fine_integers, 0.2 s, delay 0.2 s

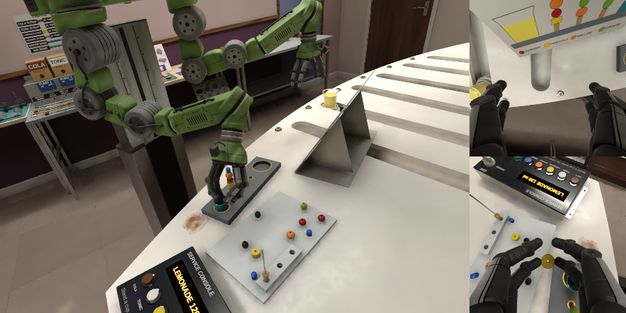R 484 -208 128, 10 -54 -84, -99 -16 -1, 13, tips 19 -15 146, 18 14 146, -18 18 147, -18 -19 147. L 447 442 241, 0 0 -100, -28 -96 0, 126, tips 18 74 147, 18 -74 147, -18 -74 147, -18 74 147. Base. Camera 881 -604 595, -55 65 -52, 80 58 -14
48382,-20782,12831,20546,-17575,6270,1332,1861,-1517,14627,1842,1415,14562,-1842,1828,14715,-1842,-1867,14681,44722,44237,24139,-31096,4429,-4,12610,1842,7400,14657,1842,-7408,14653,-1842,-7408,14653,-1842,7408,14653,0,0,0

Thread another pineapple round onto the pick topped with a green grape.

44072,-12720,16182,20758,-17351,6212,1621,1859,-1620,14670,1842,1608,14628,-1842,1484,14684,-1842,-1471,14714,44746,44224,24138,-31086,4429,-13,12610,1842,7401,14657,1842,-7408,14653,-1842,-7408,14653,-1842,7408,14653,-1,-14,-4
